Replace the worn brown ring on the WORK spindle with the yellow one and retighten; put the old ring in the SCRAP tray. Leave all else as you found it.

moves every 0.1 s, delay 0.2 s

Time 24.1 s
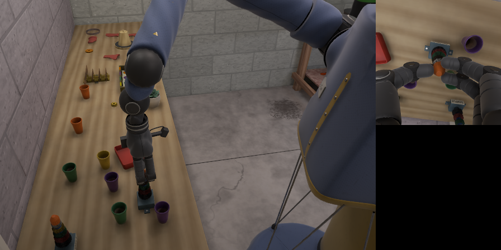C538 R468671411500600499548499412010t500482657i515513659m485516660e502537503

R500499498500451500500e507484487
R501499498500450500500
R501499498501450500500
R501499497501451500500e507484484
R501499497500451500500
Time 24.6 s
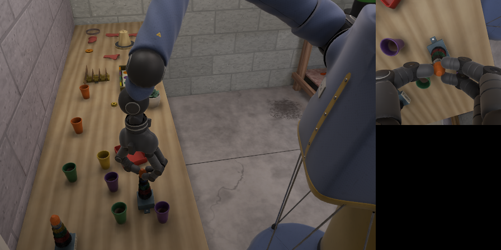C538 R468671411500600500599500488010t500481657i515513659m485516660e506527496

R502499497500451500500e509483483
R502499498500450500500
R502499498500449500500
R502500498500449501500e510484480
R503500498500449501500
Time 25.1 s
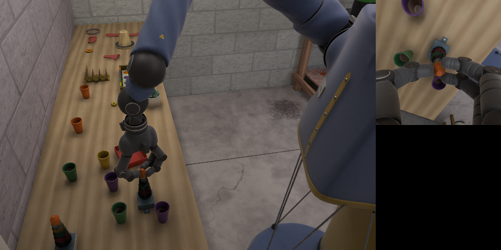C538 R468671410501600500567500574010t500482657i515513659m485516660e512518488

R503500498500448500500
R503500498500448500500e511487478
R503500499500447500500
R503500499500448500500
R503500500500448500500
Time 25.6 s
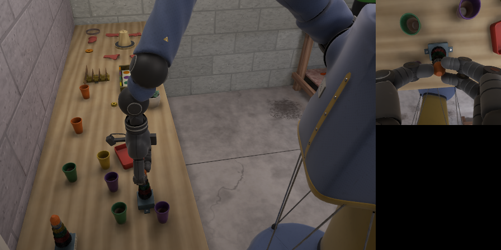C538 R468671410500600500475500597010t500482657i515514659m485516660e519508476

R503500500500448500500e513490474
R503500500500448500500
R502500500500453500500t500506498i500496498m500494497
R502500500500470499500t500501499i500499499m500498499e502499491
R502500500500492499500t500499500i500501500m500501500e491507510
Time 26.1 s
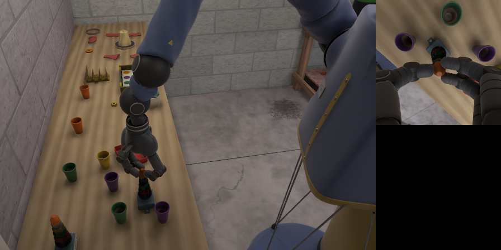C538 R468671410500600500406500535010t500482657i515514659m485516660e527502464

R501501500500518500500t500497500i500502500m500502500e475521540
R501500500500538501500t500497500i500503500m500503500e466533556
R500499500500548501500
R501499499500552500500
R502498497500551500500
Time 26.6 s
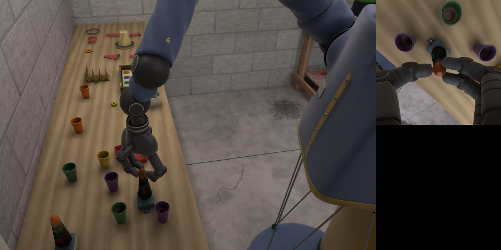C538 R468671410500600500426500567017t500478657i515517659m485519660e516511481

R501499498500551500500i500502500
R500500499500551501500t500500501i500502500
R500500500500551501500i500502500e488520514
R500499499500551500500
R500498498500552500500
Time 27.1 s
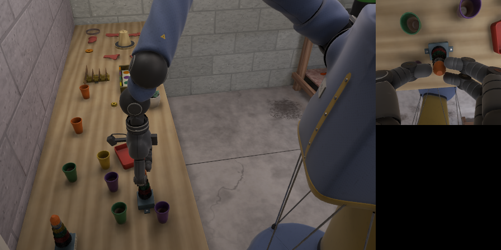C538 R468671410500600500514500599019t500478658i515519659m485520660e509521492

R500499499500551500500e490519511
R500499500501551500500
R501499499501549500500
R501499499500549501500
R501500500500549501500e492520511
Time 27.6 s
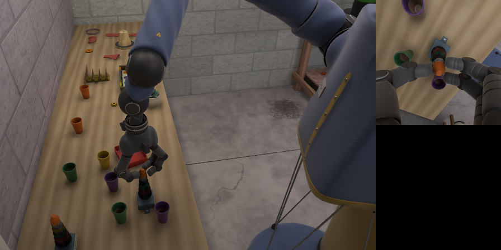C538 R468671410500600500590500544019t500478658i515520660m485520660e504532499

R501500500500549500500
R501499499500548500500
R501499499500548500500e494515505
R501499500500546500500t500500501e498505501
R501499499500544500500
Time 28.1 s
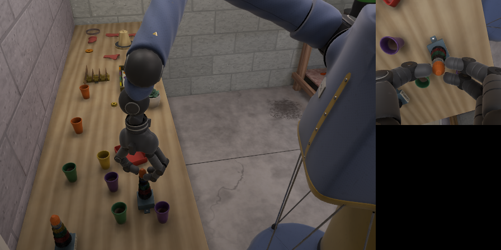C538 R468671410500600500589500455019t500478658i515520660m485520660e500541505

R501499499500544500500
R501500500500547500500e494518506
R502499499500548501500
R502499499501548501500
R501499499500549500500e495518504
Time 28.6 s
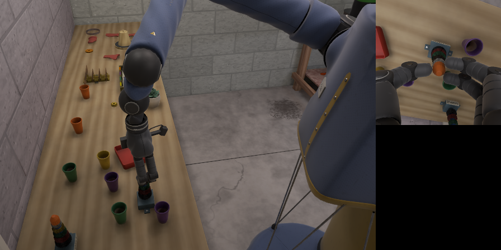C538 R468671411500600500523500403019t500478659i515520660m485520660e498548508

R501499498500548500500
R501499499500549500500
R502499499500549500500e496515504
R502499499500548500500
R502499498500548501500
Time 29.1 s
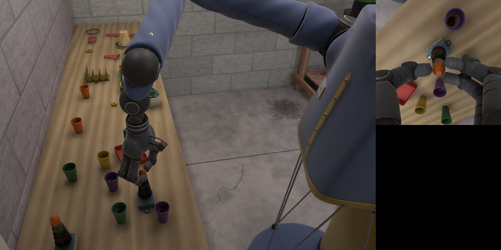C538 R468671411500600500435500424019t500478659i515520660m485520660e496556510

R501500498500546501500t500505500i500496501m500496500e497513503
R501499498500533500500m500495500e500499498
R501499498500518500500t500505499i500495500m500495500e502489495
R501499498500508500500t500499499i500495500m500495500
Ri500498499m500500499
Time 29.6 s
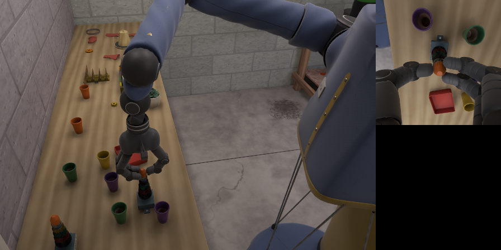C538 R469671410500600500402500483013t500481659i515516660m485517661e496558511

Rt500504497i500497498m500496497
Rt500509496i500495497m500494496
R501499499500498500500e501496498
R501498499500492500500t500507497m500493497e504484496
R501497499500483500500e506477492
